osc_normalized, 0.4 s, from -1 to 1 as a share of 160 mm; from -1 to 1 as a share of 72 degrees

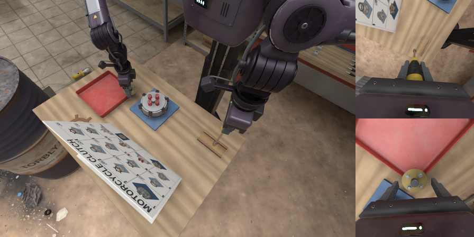R 355 -249 891, 0 0 -100, -71 -70 0, 88. L 359 246 1142, -1 1 -100, -94 -34 0, 29. Base. Camera 611 255 1539, -38 -28 -88, -65 76 4

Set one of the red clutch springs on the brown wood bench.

[-0.047, 0.186, 0.343, 0.003, -0.002, 0.125, 0.11, -0.003, -0.002, 0.001, 0.000, 0.000, 0.000, 1.00, 0.000, 0.000, 0.000]
